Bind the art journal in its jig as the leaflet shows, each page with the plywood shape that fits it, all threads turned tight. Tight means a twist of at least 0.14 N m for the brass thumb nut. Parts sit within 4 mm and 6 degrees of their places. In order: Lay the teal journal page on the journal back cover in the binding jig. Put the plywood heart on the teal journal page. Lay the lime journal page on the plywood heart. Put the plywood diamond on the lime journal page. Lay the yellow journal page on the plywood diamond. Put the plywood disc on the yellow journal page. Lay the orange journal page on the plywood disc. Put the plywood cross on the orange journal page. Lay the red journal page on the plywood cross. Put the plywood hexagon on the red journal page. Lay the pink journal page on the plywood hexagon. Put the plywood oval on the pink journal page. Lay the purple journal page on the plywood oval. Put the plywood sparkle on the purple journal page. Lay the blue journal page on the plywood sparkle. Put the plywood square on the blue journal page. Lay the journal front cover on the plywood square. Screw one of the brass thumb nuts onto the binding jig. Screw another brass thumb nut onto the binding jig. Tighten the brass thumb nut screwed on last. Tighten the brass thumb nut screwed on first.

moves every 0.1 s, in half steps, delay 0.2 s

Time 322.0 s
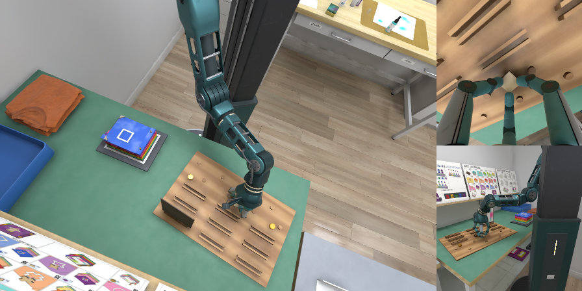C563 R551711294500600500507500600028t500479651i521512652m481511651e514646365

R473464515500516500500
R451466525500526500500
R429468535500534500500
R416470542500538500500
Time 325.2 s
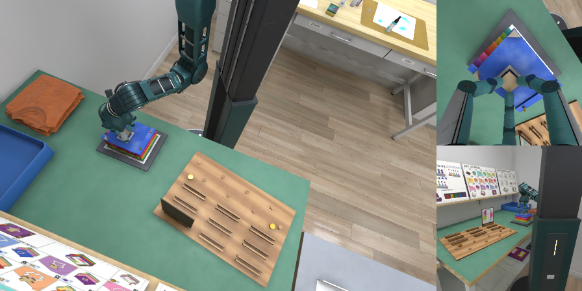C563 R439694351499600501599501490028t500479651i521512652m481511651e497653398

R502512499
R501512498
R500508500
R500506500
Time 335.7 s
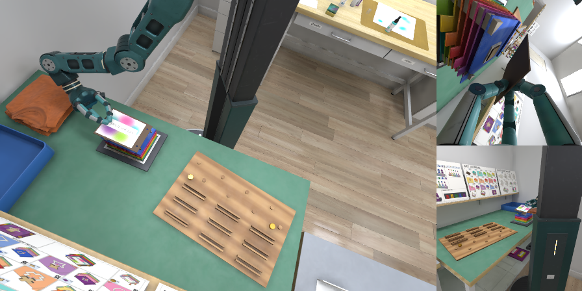C563 R426686358576512436516401500000t500490652i505503651m494503651e447639394

R504514507506502495500t499528481i472482474m525480476
R499504502t499528481i472482474m525480476
Rt499528481i472482474m525480476
Rt499528481i472482474m525480477
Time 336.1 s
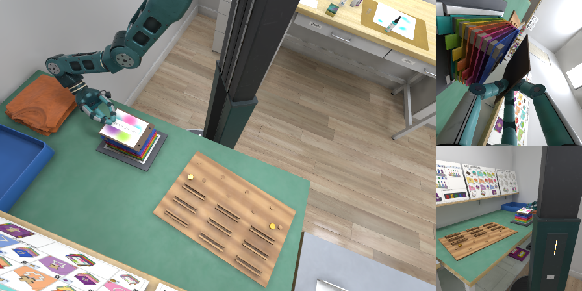C563 R427689360575512435511401495000t500490652i505503651m494503651e446638395

Rt499528481i472482474m525480477
Rt499528481i472482474m525480477
Rt499528481i472482474m525480477
Rt499528481i472482474m525480477
Rt499528481i472482474m525480477
Rt499528481i472482474m525480477
R504504499502502501500t499528481i472482474m525480477
R509510497502504501500t499528481i472482474m525480477
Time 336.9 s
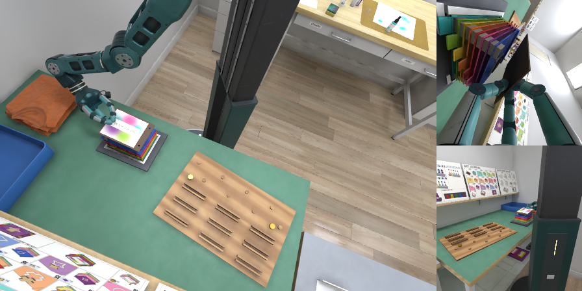C563 R427689360575512435512401495000t500490652i505503651m494503651e446638395

R507512498t499528481i472482474m525480477
R502510499501502502500t499528481i472482474m525480477
R500504500503500505500i472482474m524480477
R502500499504500507500t499528480i473482474m524480477
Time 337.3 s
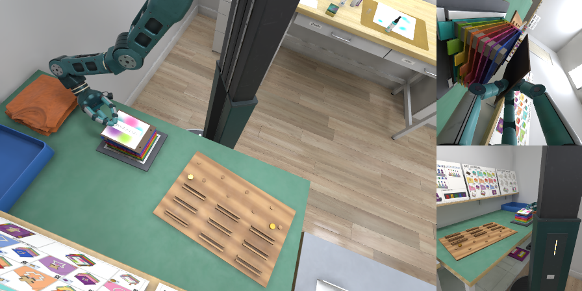C563 R428691359574513434512401494000t500490652i505503651m494503651e448640395

R502498499502500507500t499528480i473482474m524480477
Rt499528480i473482474m524480477
Rt499528481i473482475m524480478
Rt499528481i473482475m524480478
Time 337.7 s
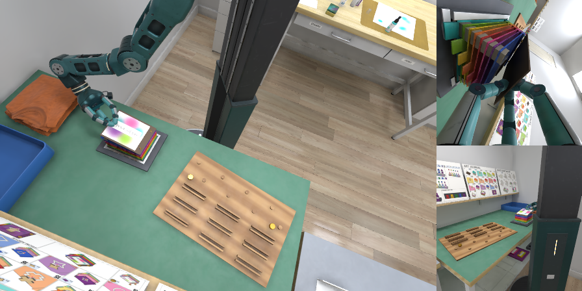C563 R428692359573518434517402492000t500490652i505503651m494503651e451642395

Rt499528481i473482475m524480478
Rt499528481i473482475m524480478
Rt499528481i473482475m524480478
Rt499528481i473482475m524480478
R500498500502500501500t499522486i479485482m520485484
R501494498513500506500t500508496i492495495m507494496
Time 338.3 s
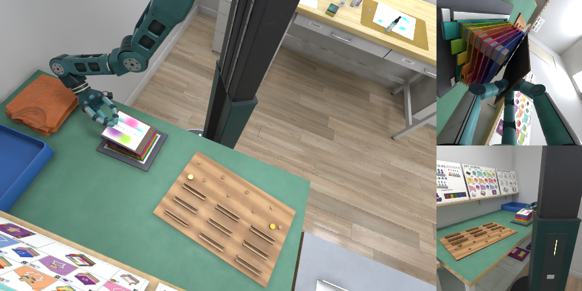C563 R428692359573517434517402492000t500490652i505503651m494503651e451642395

R501490496523500513500t500499500i501500500m499500500
R504492495527498521500t500499500
R506498493528498525500t500499499i501501499m499501499
R506502493527500529500t500499499i502501499m498501499
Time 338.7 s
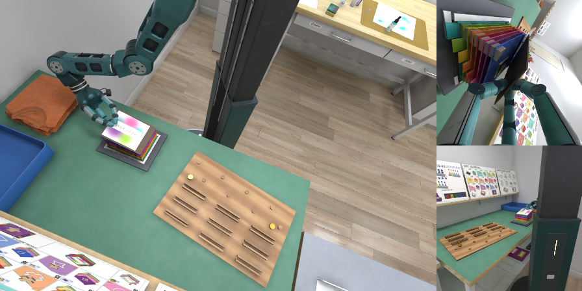C563 R428691359571533438525405479003t500487653i507504652m493504652e457645393

R506504495525500528500t500496499i505503500m493504500
R494504507524500526500t500491499i509505501m488507500
R480500517522500523500t500491500i509505502m489506501
R470498524517500520500t500495500m494503501
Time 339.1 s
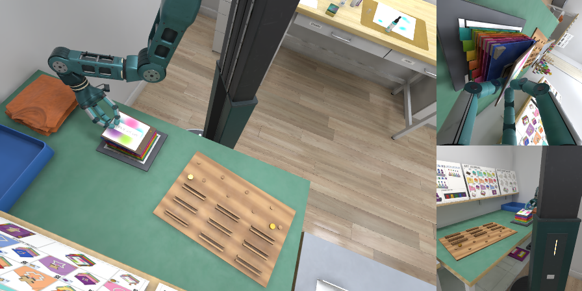C563 R428692359562557446543418462015t500482652i512507651m487508651e465648391

R469498526512500516500t500500501
R477498520507500511500
R488498511t500502500m501500500
R495500503502500501500
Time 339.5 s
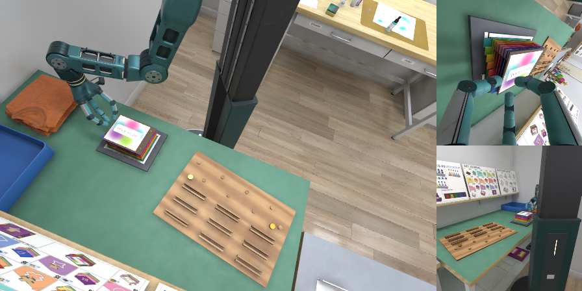C563 R422692364554569452552428455027t500477653i518510653m481511652e465648391

hold
hold
hold
hold
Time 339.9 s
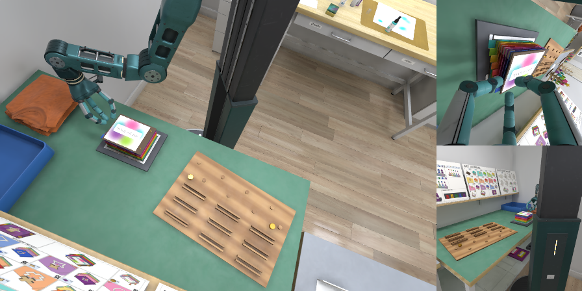C563 R422692364554570453552428454026t500478652i518510653m482511652e465648391

R503486484504494507500t500497500i503502500m497502500
R506472466507486517500
R515468444511480524500m498501500
R524474428513476527500
R532484414513474527500
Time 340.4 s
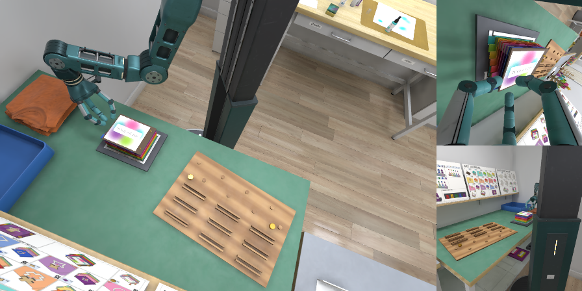C563 R422689360551575459561434455031t500476652i520512653m479512652e467649388

R535496410511474526500
R537510407510474528500
R537522407510474528500
R538530407510474528500
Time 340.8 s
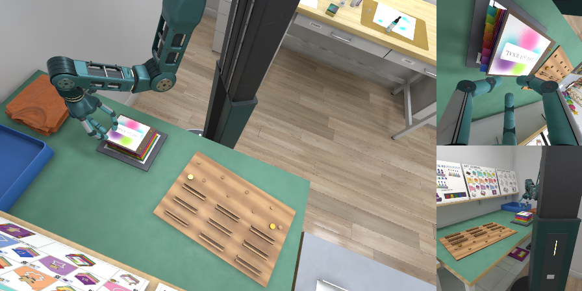C563 R428686343541588475580452463032t500475652i521512653m479512652e473650381

R540538408508474528500
R540542410506474527500
R537542413506476527500
R530536430506480523500
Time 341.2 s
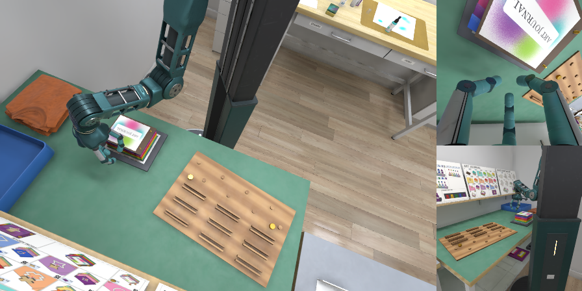C563 R436693324526596489593472476032t500475652i521512653m479512652e479650374

R522526448503484518500
R512514474501492511500
hold
R500500500
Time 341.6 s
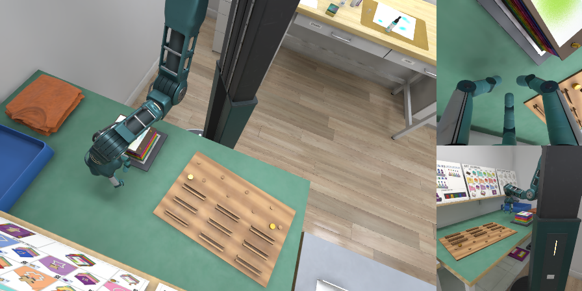C563 R441700310512599496599488489032t500475652i521512653m479512652e482649369

hold
hold
B497500500
B488500500
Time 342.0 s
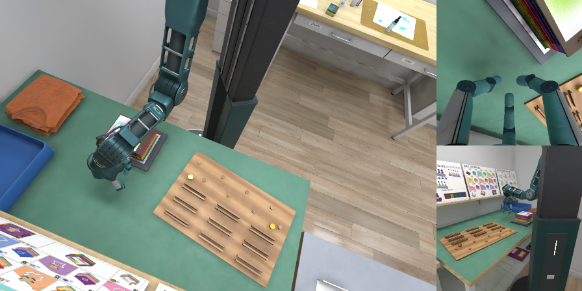C563 R441700310511599496599489489032t500475652i521512653m479512652e482649369

B474500500
R506498502500498500500 B460500498
B449500497
B441500498
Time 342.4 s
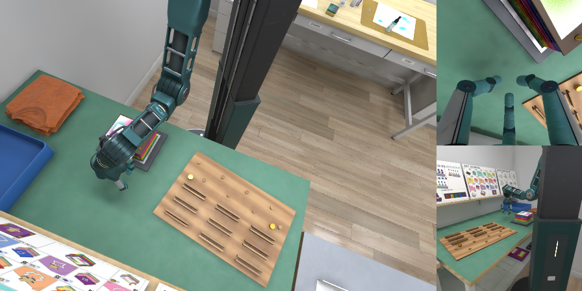C563 R447701311512599496599488489032t500475652i521512653m479512652e491649372

B436500498
B434500498
B436500498
B442500499
